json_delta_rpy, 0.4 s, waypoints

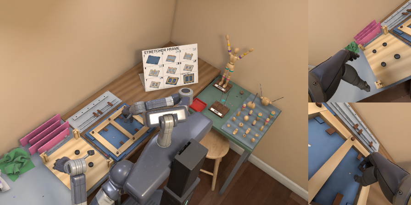R 446 -222 18, -9 -15 -98, 100 1 -9, 13, tips 15 27 124, 15 66 125, 7 44 74, -10 40 66, -22 39 59. L 347 322 202, 0 0 -100, -100 0 0, 96, tips 15 12 123, 21 -106 124, 4 -106 125, -13 -107 122, -28 -104 102. Base. Camera -335 658 1571, 37 -54 -76, -76 -64 9

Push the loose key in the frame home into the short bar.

{"right": {"position": {"x": 14.3, "y": 10.4, "z": 23.8}, "rotation": {"roll": 0.9, "pitch": -1.1, "yaw": -9.7}, "grip": 0.13, "thumb": {"thumb_x": 0.6, "thumb_y": 0.2, "thumb_z": 0.0}, "index": {"index_x": -0.1, "index_y": -0.2, "index_z": 0.2}, "middle": {"middle_x": 0.0, "middle_y": 0.0, "middle_z": 0.1}, "ring": {"ring_x": 0.0, "ring_y": 0.0, "ring_z": 0.2}, "little": {"little_x": 0.1, "little_y": 0.2, "little_z": 0.0}}, "left": {"position": {"x": 0.0, "y": -1.0, "z": 0.4}, "rotation": {"roll": 0.1, "pitch": 0.0, "yaw": 0.0}}, "base": {"forward": -0.1, "left": -0.5, "turn_left": 0.0}}
